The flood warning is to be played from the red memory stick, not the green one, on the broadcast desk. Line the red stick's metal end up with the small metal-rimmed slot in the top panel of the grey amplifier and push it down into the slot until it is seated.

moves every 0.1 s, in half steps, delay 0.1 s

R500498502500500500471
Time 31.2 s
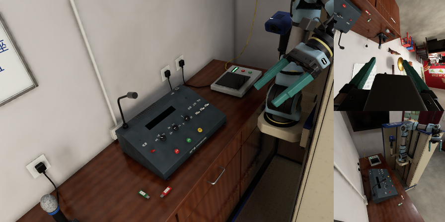C537 R545597380420557481518492402080e611570481

R484498505
R459498511502498498500
R431512512
R409530512502496496500
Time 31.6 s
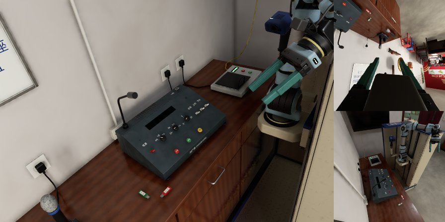C537 R539597382421558481519493402055e611570481

R402554504504496496500
R408574498504496496500
R415592491504496496500
R425604489502496496500
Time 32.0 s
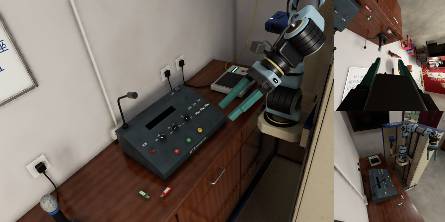C537 R519611382423561480521495402051e607569477

R437610484502496498500
R443612486502496498500
R449616487502496496500
R451616491502496496500
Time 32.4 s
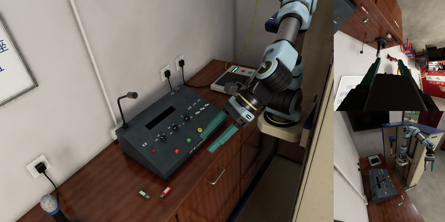C537 R505635379425563479524496403051e598569468

R454616495502496498500
R456620499502496498500
R458620503502498496500
R458620507502498496500
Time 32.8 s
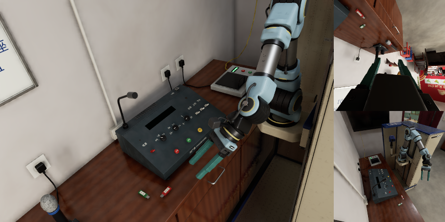C537 R494664378428566478526497404051e581571453

R457618517502496496500
R459616523502496498500
R458614535502496498500
R457610543502496496500
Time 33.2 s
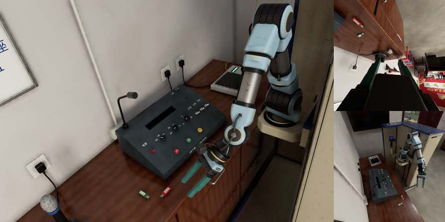C537 R486687382430568478529498404051e569576445

R453602555502496496500
R454596567502496498500
R455584579502496498500
R454572591502496498500
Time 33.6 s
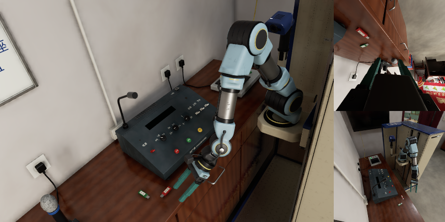C537 R476709395432570477531499405051e550585442

R458556593502496498500
R465542588502496498500e435530584
R471528574e448524591
R477514556500498498500e467518576
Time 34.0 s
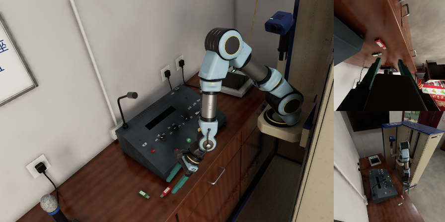C537 R468721414434572477533500406051e533593455

R488504531e483508545
R497500514e493504518
hold
hold
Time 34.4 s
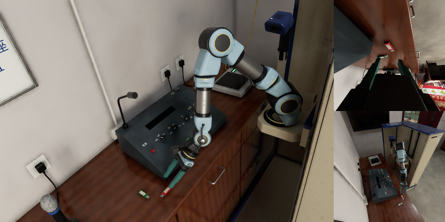C537 R466723420435572476534500406051e529595466

R500498500
hold
R498502500
R494514498e481518511
R486528497e463534522
